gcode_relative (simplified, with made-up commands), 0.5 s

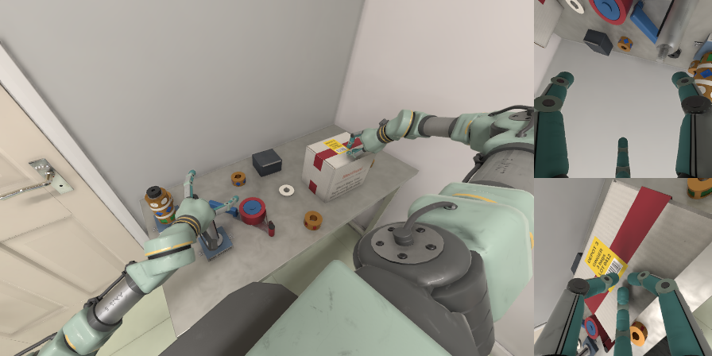R 366 -763 1005, 62 -12 -77, -76 15 -63, 15, tips 0 -15 147, 14 8 146, -13 8 146. L 497 -188 1035, 68 -61 -41, 12 63 -76, 142, tips 0 82 147, 71 -41 146, -71 -41 146. Base. Head -41 43. Camera 86 -59 1486, 54 -48 -69, -66 -75 0

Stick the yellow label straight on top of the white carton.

T1 G91 G1 X52.9 Y-6.5 Z18.1 A0.5 B2.8 C-0.3 S14.8
T2 G91 G1 X-0.4 Y0.1 Z0.2
